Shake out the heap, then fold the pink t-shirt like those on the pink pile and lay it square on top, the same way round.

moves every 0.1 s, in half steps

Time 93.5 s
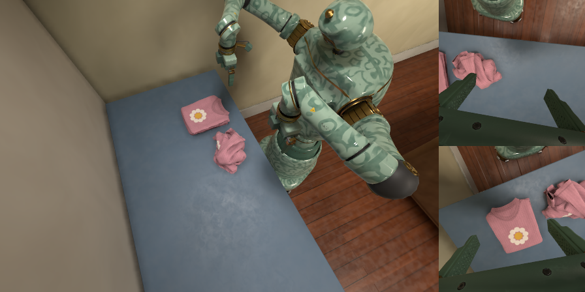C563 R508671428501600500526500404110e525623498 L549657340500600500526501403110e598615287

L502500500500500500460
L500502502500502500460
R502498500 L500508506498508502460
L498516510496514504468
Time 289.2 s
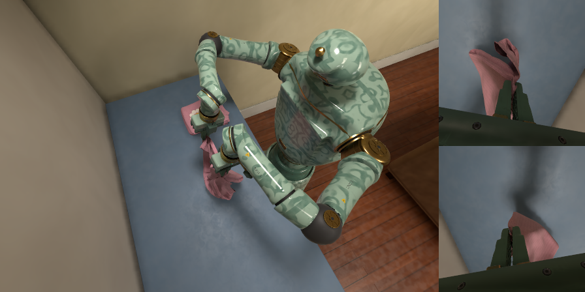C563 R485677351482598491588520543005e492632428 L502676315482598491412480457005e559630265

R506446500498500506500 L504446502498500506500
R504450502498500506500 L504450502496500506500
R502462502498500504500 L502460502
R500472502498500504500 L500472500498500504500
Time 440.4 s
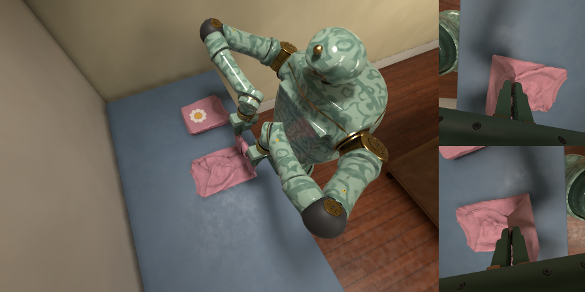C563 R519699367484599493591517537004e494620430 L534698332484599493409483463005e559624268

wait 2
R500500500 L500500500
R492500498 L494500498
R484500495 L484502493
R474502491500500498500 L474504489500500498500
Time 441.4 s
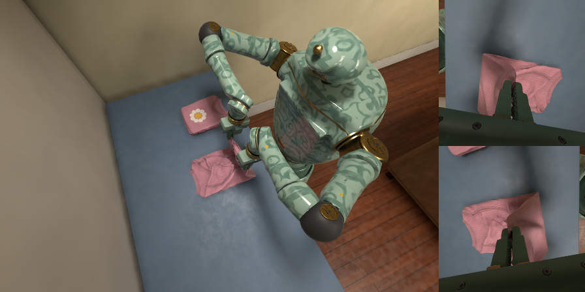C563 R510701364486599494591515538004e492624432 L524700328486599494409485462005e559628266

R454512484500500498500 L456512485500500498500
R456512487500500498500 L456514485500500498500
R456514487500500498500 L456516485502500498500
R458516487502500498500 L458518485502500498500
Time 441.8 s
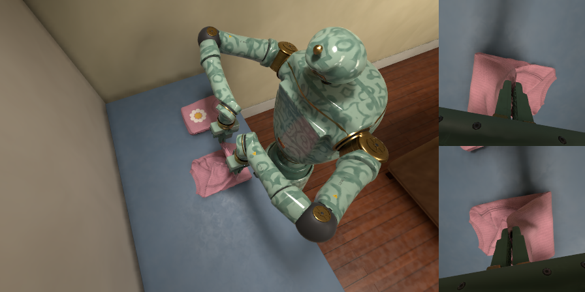C563 R500704361488599495592513538004e491629432 L515703325488599495408487462005e557633266

R458518485502500496500 L458518485502500498500
R460520485 L460520487502500498500
R460524487500502496500 L460522487502500496500
R462526487 L460526487
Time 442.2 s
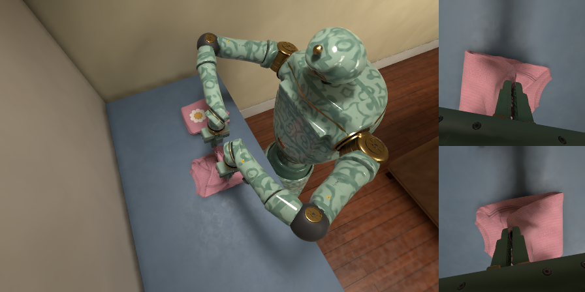C563 R491708357491599496592510538004e490634429 L506708322491600497408490462005e555638267

R462528487502500496500 L460528485500500498500
R462530489 L462530487500500498500
R462530489500500496500 L464532487502500496500
R464530489500502498500 L464532489
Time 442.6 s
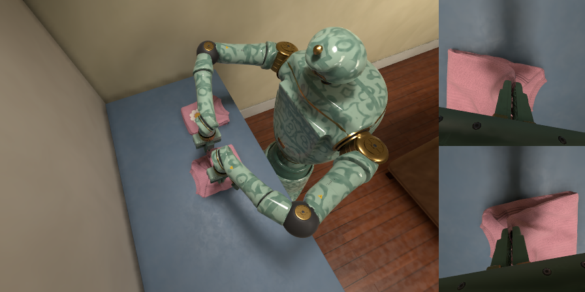C563 R483715355494600497592507538004e489640426 L498714319494600497408493462005e552644270

R464532489502502496500 L464532489502502496500
R466532489502500496500 L466532487502502496500
R466532489502500494500 L466532489502500494500
R466534491502502494500 L466534489502500494500
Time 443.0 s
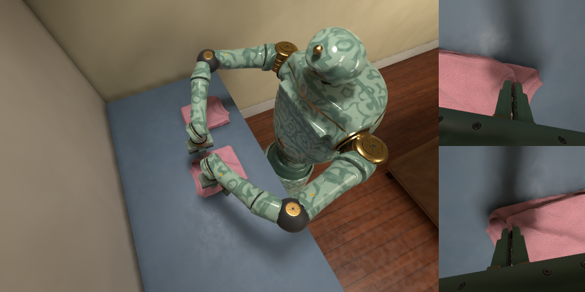C563 R476722352497600499593503537004e489646422 L490721316497600499407497463005e549650274

R468534491502502494500 L466534491502500494500
R470536491502500494500 L468536489502502494500
R472536491502500494500 L472536491502500494500
R478536493502500492500 L480538493502500492500
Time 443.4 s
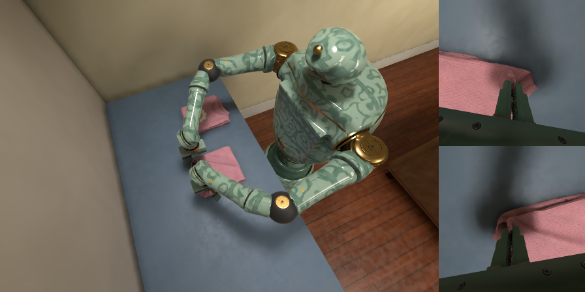C563 R470730350503600501593497537004e489653416 L484729314503600501407503463005e545657280

R484534493504500490500 L484534493504500490500
R490528496504500490500 L488528496504500492500
R494520498502500492500 L494520498502500494500
R498510498 L498510500
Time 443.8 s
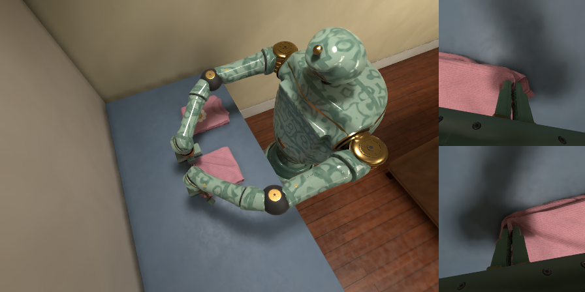C563 R467736349510599503592490537004e491659410 L481735313509599504407510464005e542663287

hold
hold
hold
R498500502502502502515 L500500498500500502515
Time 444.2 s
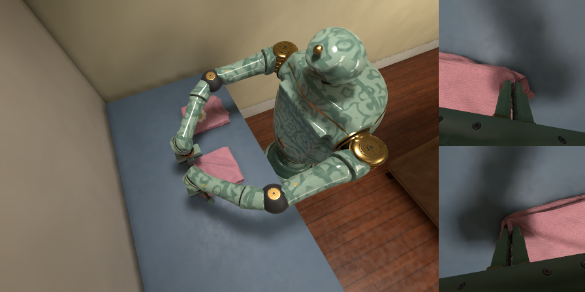C563 R467736349510599503592490537004e492660410 L481736313509599504407510464005e542663287

R494502500500502504500 L496502496498500504500
R490500496498500506500 L492502494498500506500
R488500496498500508500 L486500494496500508500
R482498493496500512500 L482498493496500510500
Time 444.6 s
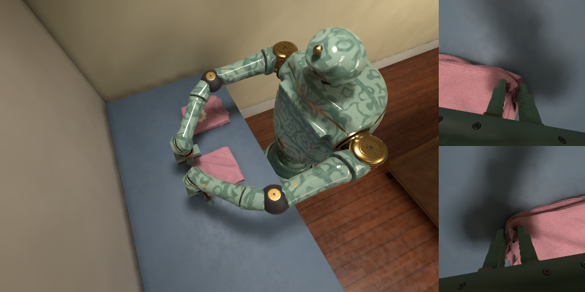C563 R465737348506600503593494536019e492660410 L479736312506600502407506463020e542663287

R478498491496500514500 L478498491496500514500
R474498489493500516500 L474498489493500516500
R472498487493500518500 L470498489493500518500
R470496489493500518500 L470496489493500518500
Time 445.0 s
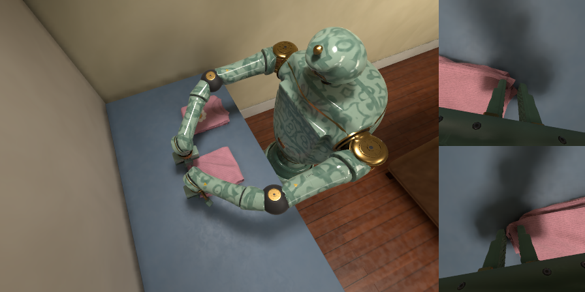C563 R460737346495600499593505536019e491660410 L474736310495600498407495463020e542663287

R470490489493500518500 L472492489493500518500
R478480491496500512500 L478480491
R490468496498500504537 L488468496498500504536
R508458502502500492500e498472498 L508458504502500492500
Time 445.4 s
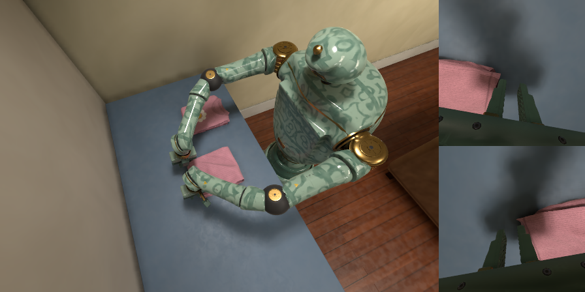C563 R455733344487599496592514536021e491658410 L469733308488599495408487464020e542661286

R526456509507500482500 L526454511507500482500
R544464515511500474500 L541462517511500474500
R551478520511500472500 L549478520513500472500
R536488515507500480500 L536490515509500480500
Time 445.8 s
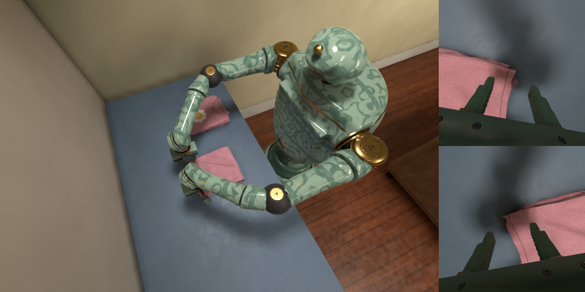C563 R462726347502600501593497536056e491653410 L476726311503600501407503463056e542658286

hold
L504498502
hold
hold
hold
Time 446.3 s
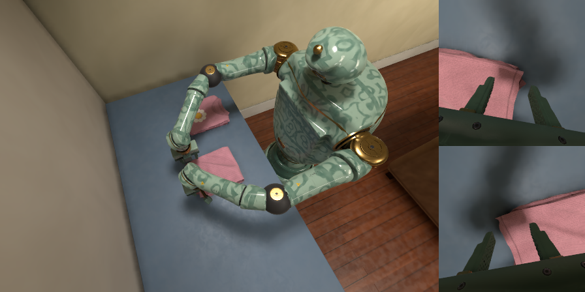C563 R464726348506600503593493536056e491653410 L478725312506600503407507463056e542658286

R500508504500498498512 L506510498500500498506
R498518508502498498500 L508520496
R498530510502498498500 L510530494500498498500e502510498
R498534510500498498500 L508536494500498498500
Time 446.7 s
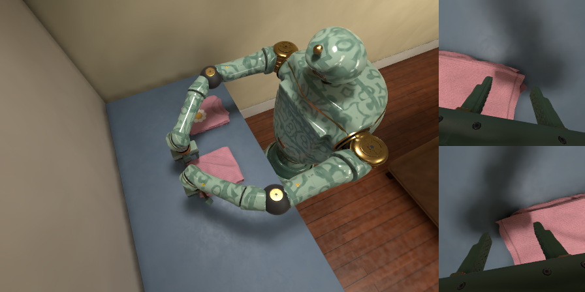C563 R463729349507600504593492537068e491656410 L479729311508600503407508463062e542659286

R500538506500498496500 L506538496500498498500
R500536504 L504536500502498498500
R502534500502498498500 L502530500502500498500
R500526502 L502524500500500498500
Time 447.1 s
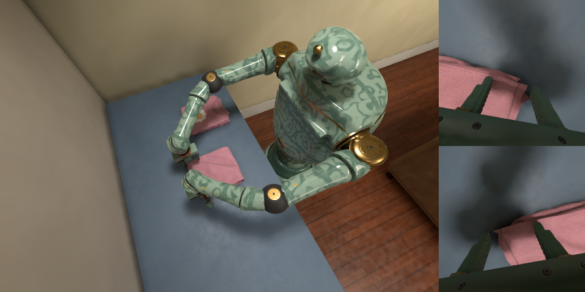C563 R463737350510599504592489538068e492661408 L480737310509599504408510462062e542664288

R500514500
L502504500
hold
hold
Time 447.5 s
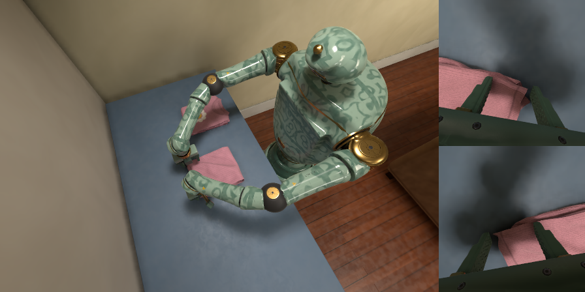C563 R463739350510599505592489538068e493662407 L480738310510599504408510462062e542665289

R502500502500502500506
R504502502 L502504502
R508506502 L504510502
R506514502 L504516502
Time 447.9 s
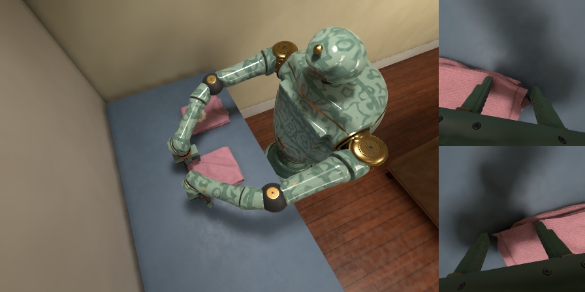C563 R464740350510599504592489537074e493662408 L480739311510599504408510462062e542665289

R504520502 L502516500
R502516502 L502514502
R502510502
hold
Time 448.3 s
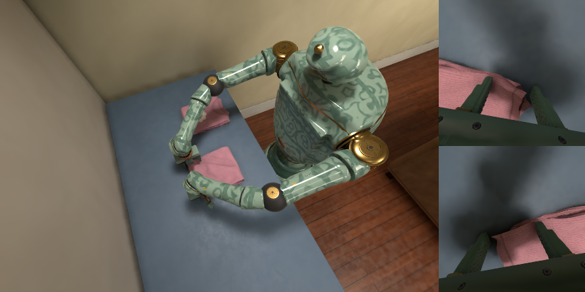C563 R464742350509599504592490538074e493664408 L480741311509600503408510462062e542667289

hold
hold
L502506500
R502506500
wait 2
R502506500500500498492 L502506500500500498495
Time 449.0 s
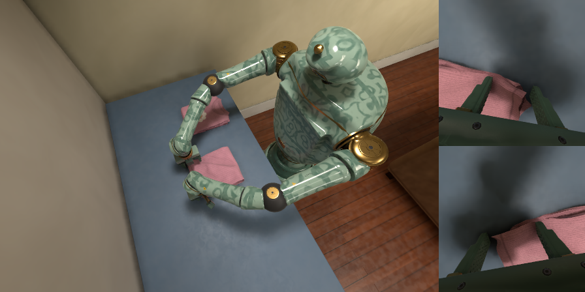C563 R464742350509599504592490538074e493664408 L480741311509600504408510462062e542667289

hold
hold
L502508500
hold
L502506500
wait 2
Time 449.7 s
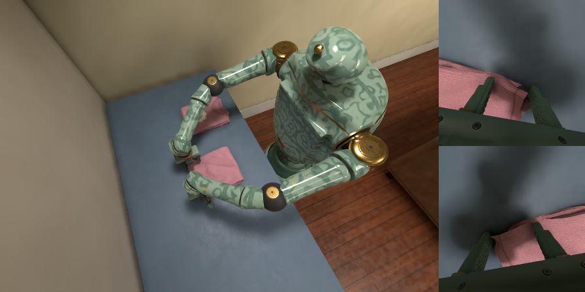C563 R464742350510599504592489537066e493664408 L480741311510599504408510462057e542667289

hold
hold
hold
L502508500
hold
L502506500
R500506500
hold
hold
L502508500
hold
hold
L502506500
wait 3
L502508500
hold
hold
L502506500
R500508500
hold
R500506500
L502508500
hold
hold
L502506500
hold
hold
L502508500
hold
hold
L502506500
R500508500
hold
R500506502 L502508500
hold
R500506500500500500497
R500506500500500500490 L502506500
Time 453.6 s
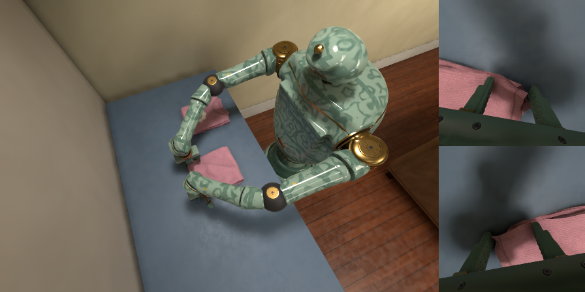C563 R464742350511599504592489538056e493664408 L480741311510599504408510462057e542667289

hold
L502506500500500500493
hold
R500508502
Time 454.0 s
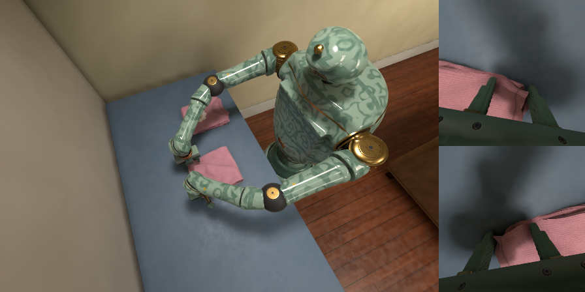C563 R464742350511599504592488538056e493664408 L481741311510599504408510462050e542667289

hold
R500506502502500502494 L500508500500500500494
hold
R498506500 L500506500500500500497
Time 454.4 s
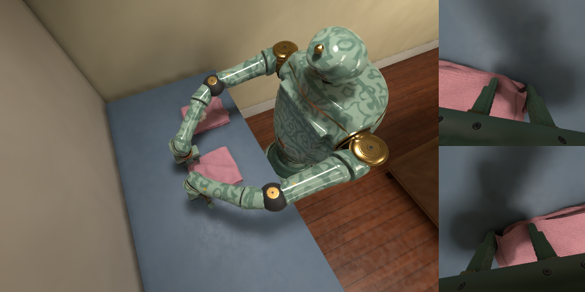C563 R465742351511599505592488538051e493664408 L481741311510599504408511462042e542667289

R498508500
R498508500500500502492 L498508498498500500496
hold
hold
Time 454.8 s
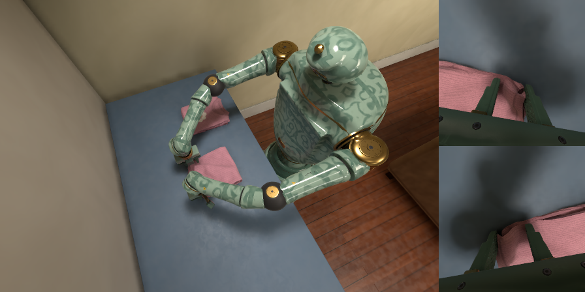C563 R465742350511599504592489538043e493664407 L481741311511599504408511463038e542667290

R498506500
R498506502500500502492 L500506498500500502493
hold
L498508498498498502497
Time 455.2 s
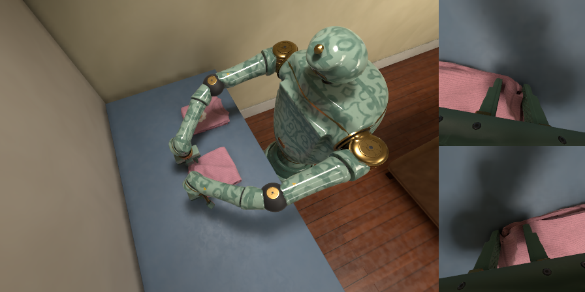C563 R465742350510599504592489538036e493664408 L481741311510599504408511463029e542667289

hold
R496508500500500500491 L498508498498500500495
hold
R498508500 L500508498
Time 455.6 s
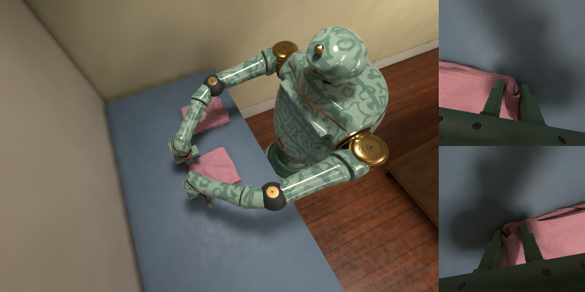C563 R465742350511599504592488538028e493664407 L481741311510599504408511463025e542667290

hold
R498508502502500502492 L500508498500500502493
hold
L498508498
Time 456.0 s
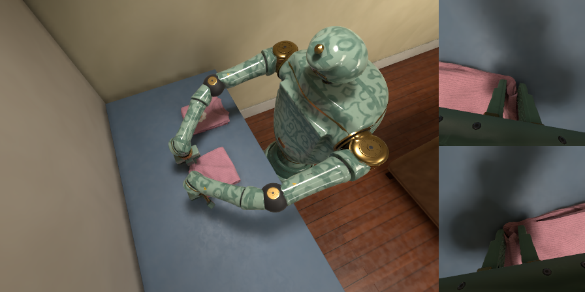C563 R465742350511599505592488538021e493664407 L481741311510599504408510463019e542667289

R498506502500500502500
R498506502500500502490 L498506498498498500493
hold
L500508498
L500508498500500500500
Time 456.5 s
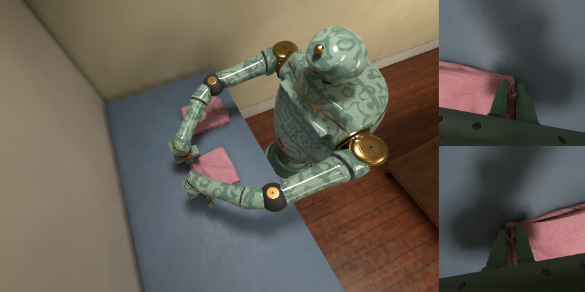C563 R465742350510599504592489538013e493664408 L481741311510599504408510462013e542667289

R498508500500500500493 L500508498500500500493
R498508500500500500493 L500508498498500500493
hold
hold
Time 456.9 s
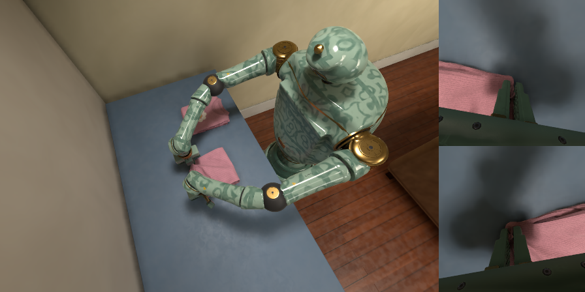C563 R464742350510599504592489538008e493664408 L480741311510599504408510462008e542667289

R500506502
hold
L500506498
hold
R502508502
L502508498
R500506502
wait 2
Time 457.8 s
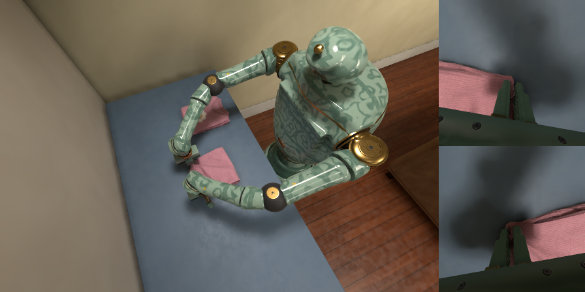C563 R464741350510599504592489538007e493664408 L480741311510599504408510462008e542667289

R502508502
hold
hold
hold
R502506502
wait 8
R500508502
hold
hold
hold
R502506502
hold
hold
L502506498
hold
hold
L502508498
hold
hold
R500508500
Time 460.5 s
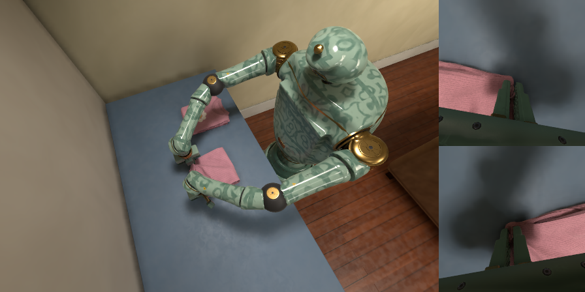C563 R464741350510599504592489538007e493664408 L480741311510599504408510462008e542667289

hold
hold
R502506502
hold
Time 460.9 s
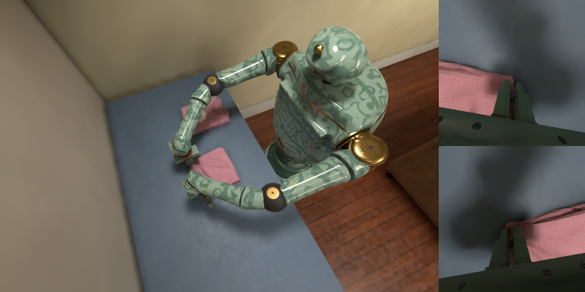C563 R464741350510599504592489538007e493664408 L480741311509599504408510462008e542667289

hold
hold
hold
hold
hold
R500508502
hold
hold
hold
R502506502
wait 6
R500500502502500502500 L502500498
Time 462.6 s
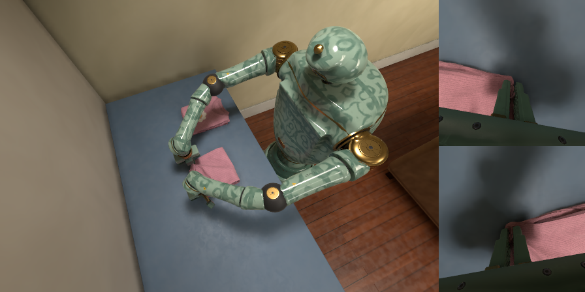C563 R464741350510599504592489538007e493664408 L480741311510599504408510462008e542667289

R502492502 L502492498
R502482502500500504500 L502482500498500502500
R504472502498500506500 L504472502498500506500
R506464502498500506500 L506464502498500506500
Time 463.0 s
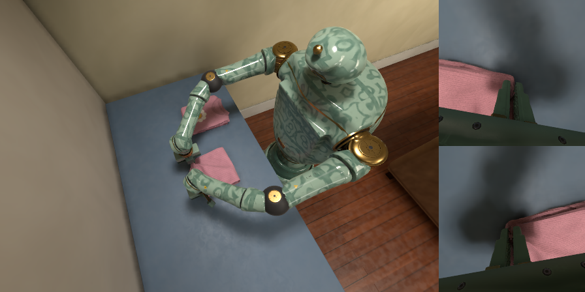C563 R465737351507600503592493538006e492661411 L481736311507600503408508462007e543664286

R508460502498500506500 L508462502498500506500
R510460504498500504500 L510462502498500504500
R514462504498500504500 L514462504498500504500
R518462507498500504500 L516462507498500506500
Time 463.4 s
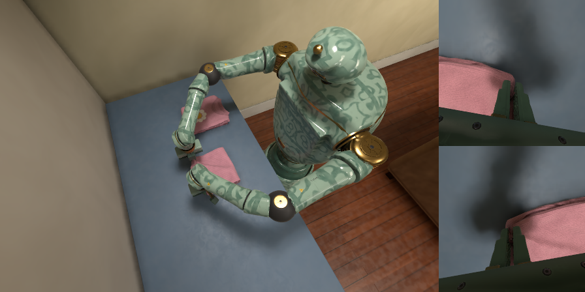C563 R467729351503600502592497538006e490656416 L483728312504600501408504462007e545659281

R520462507498500506500 L518462509498500506500
R520462509498500506500 L518462509500500504500
R518462509 L518462509500500504500
R520464507498500504500 L518464509498500504500
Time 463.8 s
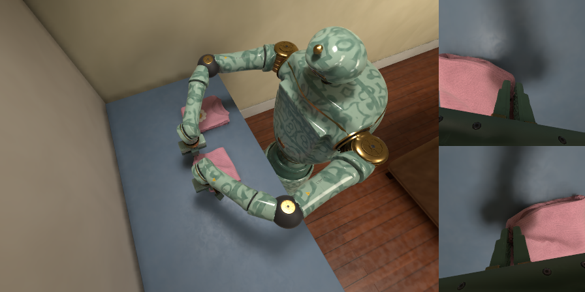C563 R470721353499600500592501538006e489650421 L487721313500600500408500462007e547654276

R520466507498500504500 L520464507498500504500
R520464509498500506500 L520464509498500506500
R520464509 L520464507498500506500
R520468507500500504500 L520468509498500504500
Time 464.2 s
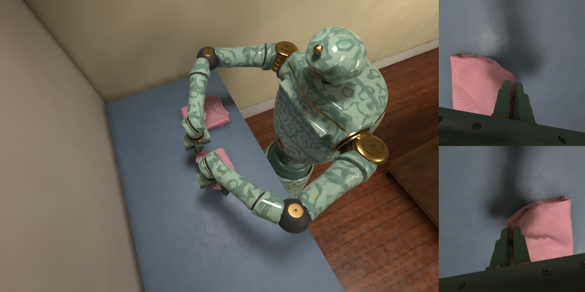C563 R474714354496600499592504538006e488645425 L491713315496600498408495462007e550648272

R518472507498500504500e502472512 L518472507498500502500
R514478506 L514478506498500502500
R510484504500500502500 L510482504500500502500
R506492502
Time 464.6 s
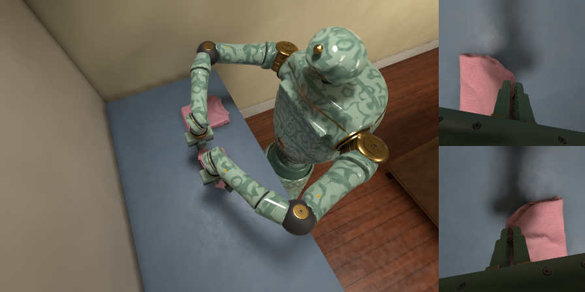C563 R477710356493600498592507538006e489640427 L493709316494600497408494462007e551645271

R504496500
hold
hold
L502498502
R504492502498500502500 L506492502498500502500
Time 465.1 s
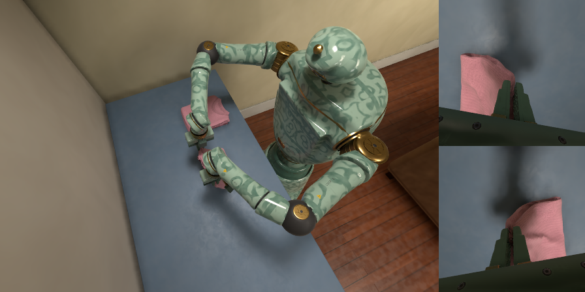C563 R477710356493600498592507538006e489640427 L493709316494600497408494462007e551644271

R508486504 L510486504498500504500
R514478506498500504500 L514478506498500506500
R518472507498500506500 L516472507498500506500e508470494
R518466509498500506500 L518466507498500506500e510468492
